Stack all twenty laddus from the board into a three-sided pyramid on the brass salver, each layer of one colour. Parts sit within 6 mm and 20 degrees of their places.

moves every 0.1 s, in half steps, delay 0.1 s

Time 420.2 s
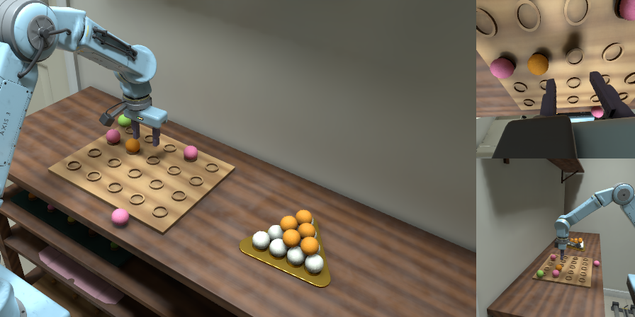C535 R448670500500600500590500456048e416575436

R460506533
R472504522
R487502512
hold
hold
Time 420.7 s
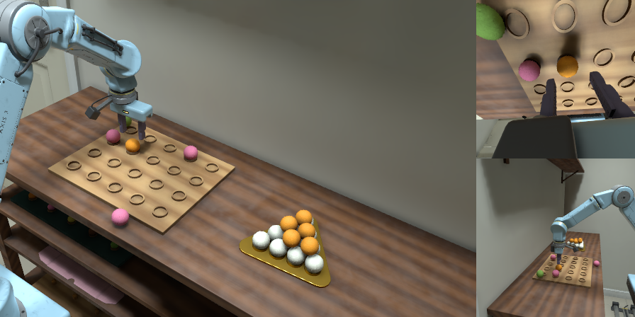C535 R440671506500600500590500456048e412578441

hold
R500520500
R501540499
R501542499
R501532499
R501522499
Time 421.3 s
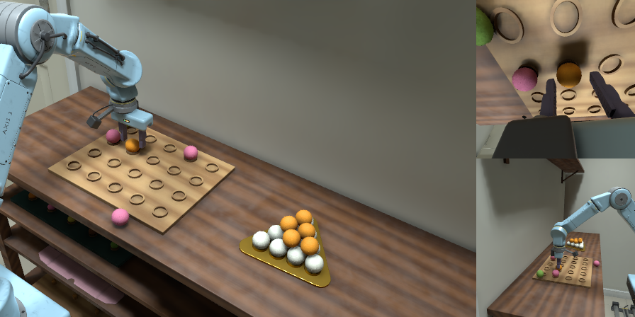C535 R440678506500600500590500456048e413580443

R504516499
hold
R501504499
R499502499500500500485
hold
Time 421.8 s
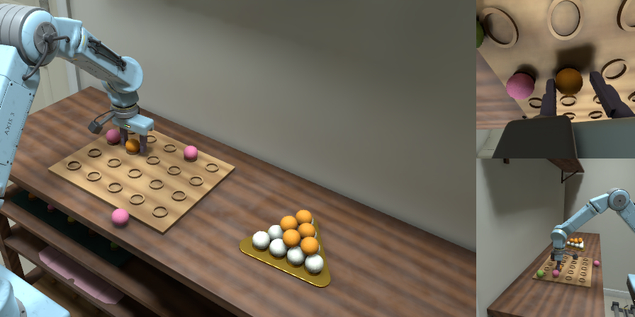C535 R440681506500600500590500456048e413581445

hold
hold
R501500501500500500494
hold
hold
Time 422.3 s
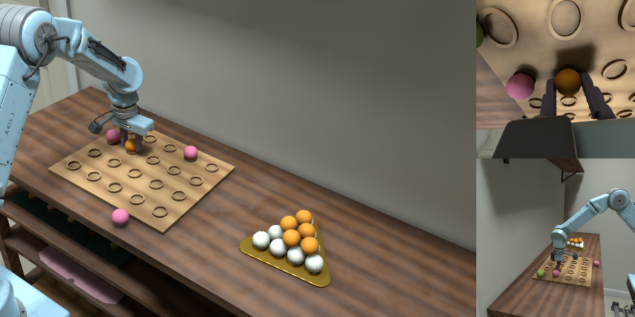C535 R440681506500600500590500456035e413581445

R500500500500500500507
hold
hold
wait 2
R499482499
R502462496500502500500
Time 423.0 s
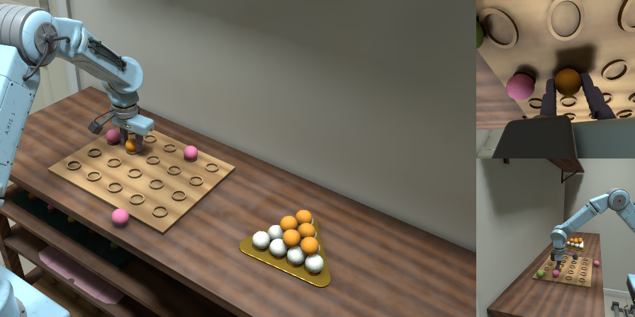C535 R440681506500600500590500456035e413581445

R510446491500508500500
R525444483500514500500
R549458465500520500500
R571476445500522500500
R580488437500524500500
